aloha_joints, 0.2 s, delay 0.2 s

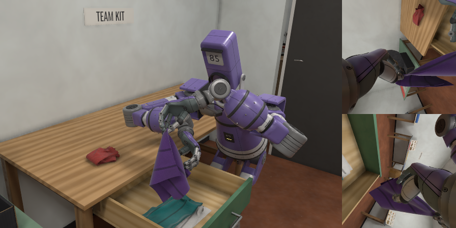R joints 114 38 -79 135 22 -62 -6, 527 23 929, 91 -2 -41, 2 100 0, 36, tips 15 21 124, 21 71 125, 4 73 125, -12 72 121. L joints 130 33 -59 101 73 -65 -41, 620 15 1101, 82 -2 -57, 2 100 0, 0, tips 16 -40 124, 22 -51 126, 5 -47 125, -13 -47 122. Torso joints 267. Base. Camera 1351 531 1491, -78 -53 -35, -57 82 3
[2.272, 0.578, -1.030, 1.756, 1.281, -1.128, -0.721, 0.00, 0.016, -0.040, 0.124, 0.022, -0.051, 0.126, 0.005, -0.047, 0.125, -0.013, -0.047, 0.122, 1.984, 0.671, -1.387, 2.354, 0.388, -1.089, -0.110, 0.37, 0.015, 0.021, 0.124, 0.021, 0.071, 0.125, 0.004, 0.073, 0.125, -0.012, 0.072, 0.121, 0.267, 0.000, 0.000, 0.000]

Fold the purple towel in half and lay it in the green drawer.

[2.272, 0.579, -1.030, 1.756, 1.280, -1.128, -0.721, 0.00, 0.019, -0.073, 0.107, 0.018, -0.031, 0.116, 0.005, -0.038, 0.120, -0.013, -0.047, 0.122, 1.959, 0.645, -1.397, 2.423, 0.300, -1.172, -0.086, 0.37, 0.015, 0.021, 0.124, 0.021, 0.072, 0.125, 0.005, 0.072, 0.125, -0.012, 0.073, 0.121, 0.267, 0.000, 0.000, 0.000]
